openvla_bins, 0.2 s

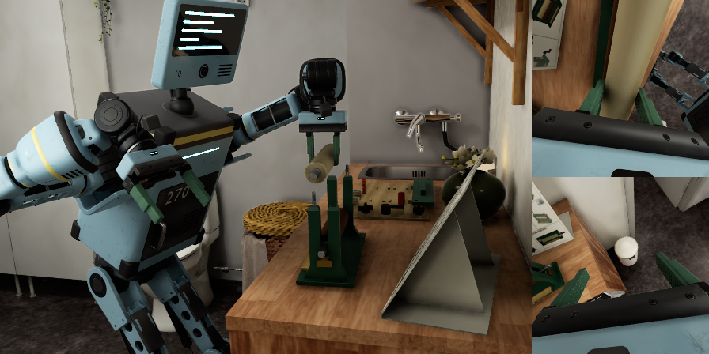R -149 52 941, 61 75 -26, -58 20 -79, 110. L 143 -41 1312, 5 98 21, -97 -1 25, 49. Base. Camera 1381, -6 -98 -21

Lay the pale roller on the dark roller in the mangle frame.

128 128 128 128 128 128 255 138 134 115 127 129 126 93 128 128 128
